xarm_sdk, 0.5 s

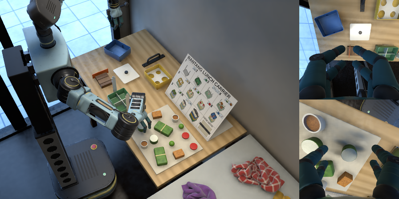R 378 -231 879, 0 0 -100, -49 87 0, 88, tips 19 -50 131, 19 54 131, -19 55 131, -19 -56 131. L 463 304 1146, 0 0 -100, 17 -99 0, 15, tips 19 15 131, 19 -15 131, -19 -15 131, -19 15 131. Base. Camera 28 -1145 2312, 26 57 -78, 91 -41 0
right.set_servo_cartesian([377.6, -230.7, 879.0, 179.9, 0.0, -150.8])
right.set_gripper_position(668)
right.move_thumb(18.6, -50.3, 131.1)
right.move_index(18.6, 53.6, 131.1)
right.move_middle(-18.6, 55.4, 131.2)
right.move_ring(-18.6, -56.1, 130.9)
left.set_servo_cartesian([463.1, 303.5, 1146.2, 179.9, -0.1, 9.6])
left.set_gripper_position(111)
left.move_thumb(18.6, 15.3, 130.8)
left.move_index(18.6, -15.5, 131.2)
left.move_middle(-18.6, -15.2, 131.5)
left.move_ring(-18.6, 15.0, 130.9)
base.move(0.0, 0.0, 0.0)

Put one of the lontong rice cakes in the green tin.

right.set_servo_cartesian([379.6, -232.3, 872.1, 179.8, 0.0, -143.5])
right.set_gripper_position(487)
right.move_thumb(18.6, -39.9, 131.1)
right.move_index(18.6, 39.7, 131.0)
right.move_middle(-18.6, 40.4, 131.2)
right.move_ring(-18.6, -39.8, 130.8)
left.set_servo_cartesian([463.5, 303.5, 1146.0, 179.9, -0.1, 9.6])
left.set_gripper_position(112)
left.move_thumb(18.5, 15.9, 130.9)
left.move_index(18.6, -15.4, 131.3)
left.move_middle(-18.6, -15.1, 131.5)
left.move_ring(-18.6, 15.1, 130.9)
base.move(0.2, 0.0, 0.0)
